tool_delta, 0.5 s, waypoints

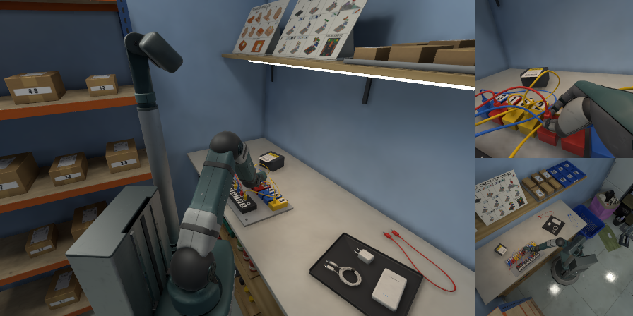R 74 676 1081, -30 69 66, 89 -5 46, 1, tips 16 36 124, 17 58 125, 7 45 62. Base. Camera 742, -1 45 89, 100 3 0

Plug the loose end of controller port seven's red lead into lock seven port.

R496499504500500500499t502526488i504474487m500500500 B500500500
